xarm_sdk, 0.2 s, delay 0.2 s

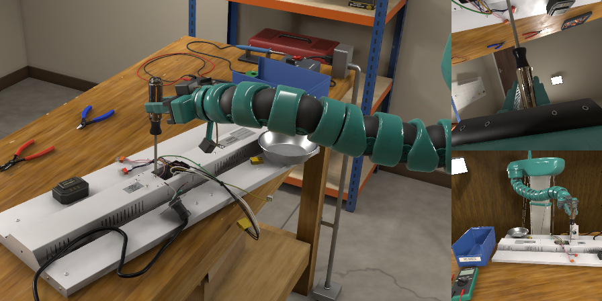R 564 593 227, 76 57 -30, -59 80 2, 25. Camera -633 849 808, 82 -28 -49, -31 -95 3
arm.set_servo_cartesian([564.3, 592.5, 227.1, 176.8, 72.4, -146.7])
arm.set_gripper_position(196)

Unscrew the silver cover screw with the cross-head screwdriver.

arm.set_servo_cartesian([570.3, 597.1, 221.6, 180.8, 70.8, -131.1])
arm.set_gripper_position(3)
